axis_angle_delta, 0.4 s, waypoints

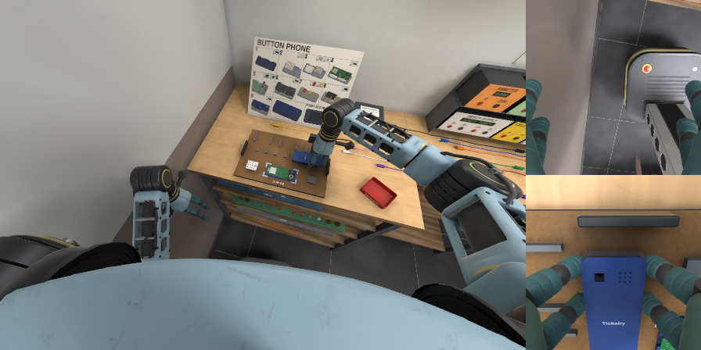R 532 -148 886, 0 2 -100, -99 15 0, 43, tips 19 -29 130, 19 30 131, -19 29 131, -19 -29 131. L 289 293 853, 0 0 -100, 0 -100 0, 112, tips 19 66 131, 19 -66 131, -19 -66 131, -19 66 131. Base. Camera 120 8 1440, 50 6 -86, 12 -99 0

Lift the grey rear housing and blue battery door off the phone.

right position: 0.0 0.0 -1.0; rotation: 0.98 0.21 -0.01 0.5; gripper: 2.8; thumb: -0.1 2.9 -1.0; index: 0.0 -4.7 -2.5; middle: 0.0 -4.5 -2.4; ring: 0.0 4.5 -2.3
left position: 0.0 0.0 0.0; rotation: -0.01 -1.00 -0.06 0.1
base: 0.0 0.0 0.0
